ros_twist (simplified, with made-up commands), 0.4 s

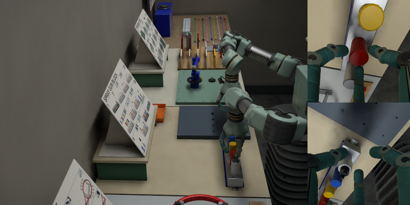R 392 -103 137, 0 0 -100, -100 10 0, 41, tips 0 -29 146, 25 14 147, -25 14 146. L 417 158 92, 0 0 -100, -78 -63 0, 39, tips 0 27 146, 24 -14 146, -24 -13 147. Base. Camera 693 1539 1037, 2 -89 -46, -100 0 -5

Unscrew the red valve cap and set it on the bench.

right_twist: {linear: {x: 0.000, y: 0.000, z: 0.000}, angular: {x: 0.00, y: 0.00, z: 0.00}}
right_gripper: {position: 0.041}
right_thumb: {thumb_x: 0.000, thumb_y: 0.000, thumb_z: 0.000}
right_index: {index_x: 0.000, index_y: 0.000, index_z: 0.000}
right_middle: {middle_x: 0.000, middle_y: 0.000, middle_z: 0.000}
left_twist: {linear: {x: -0.002, y: 0.001, z: -0.007}, angular: {x: 0.00, y: 0.00, z: -0.86}}
left_gripper: {position: 0.038}
left_thumb: {thumb_x: 0.000, thumb_y: 0.000, thumb_z: 0.000}
left_index: {index_x: 0.000, index_y: 0.000, index_z: 0.000}
left_middle: {middle_x: 0.000, middle_y: 0.000, middle_z: 0.000}
cmd_vel: {linear: {x: 0.000, y: 0.000}, angular: {z: 0.000}}
